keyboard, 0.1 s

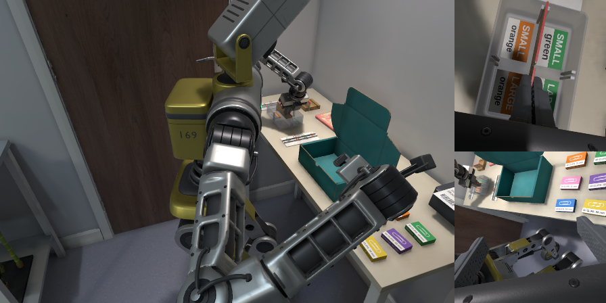R 253 435 484, 22 61 76, 63 51 -59, 110. L 237 670 1235, -15 87 47, 95 0 30, 1. Base. Camera 720, -2 58 82, 100 4 0

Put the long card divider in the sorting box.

L> f2 x1
